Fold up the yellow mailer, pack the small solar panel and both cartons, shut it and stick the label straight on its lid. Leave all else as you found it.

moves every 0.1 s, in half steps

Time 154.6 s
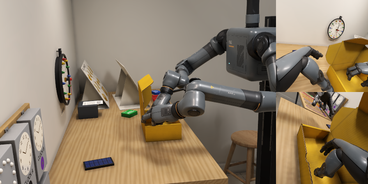C514 R522628601500600501434500425058t517510624i527584625m506584625r487540566e567579705 L514602544496559581600503503096t517513622i529398625m506393625r487459566e630584520

R502568501 L462510559508490489500
R503548499 L486516578e498510508
R504536502t501502500 L500512556
Li500496499
R502536505t502506501i500497500m500497500r500500499 Li500495498
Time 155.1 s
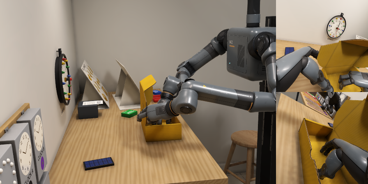C514 R522633601500600501434500425060t515507623i527583625m506584624r487540566e568582703 L511604557495557582600500506096t517513622i529395624m506393625r487459566e627585521

Rt502511500i500495500m500495500r500500497
Rt502511500i500496500m500496500 Li500499500
Rt502510500r500500497 L496502500
Rt502509500i500497500m500499500r500500497 L494504499
Rt502507500i500498500r500500497 L489504499
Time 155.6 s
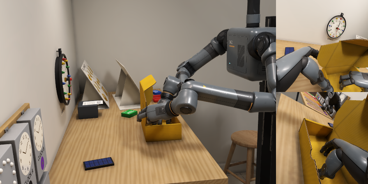C514 R522633601500600500434500425058t515507623i527583625m506581624r487540562e568582703 L511605557495557582600500506096t517513622i529394623m506393625r487459566e627585522

Rt502506501i500499500m500501500r500501498
Rt502505501r500501500
hold
Rm500502500r500500502
Rt502504500r500500502 L504504497
Rr500500502 L530504491
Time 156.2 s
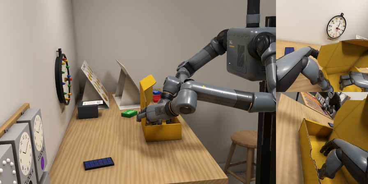C514 R522633601500600501434500425059t515507623i527583625m506582624r487541562e568582703 L511605557495557582600500506096t517513622i529394623m506393625r487459566e627585521

Ri500500501r500500502 L553504490500498500500
Rt502504501i500501500 L562504499
L558502515
Rr500499501 L542498536
L526496553i500504501
